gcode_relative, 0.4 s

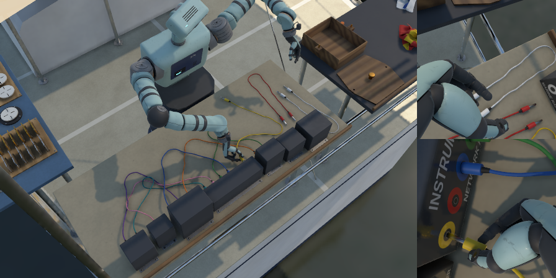R 625 -62 39, 71 54 -46, 0 -64 -77, 3, tips 14 28 104, 13 51 105, 6 37 56. L 437 419 220, 56 -66 -50, -18 -68 71, 18, tips 13 -18 104, 13 -61 105, 5 -36 63. Base. Camera 1293 -692 1628, -45 30 -84, 60 80 -3

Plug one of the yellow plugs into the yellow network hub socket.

T1 G91 G1 X4.8 Y-6.2 Z4.3 A0.2 B4.7 C6.3 S0.0
T1 M100 (thumb) 0.8 6.7 -2.3
T1 M100 (index) 1.1 -5.2 -3.0
T1 M100 (middle) 0.0 0.0 -1.0
T2 G91 G1 X0.0 Y0.0 Z0.0 A0.0 B0.0 C0.0 S17.8
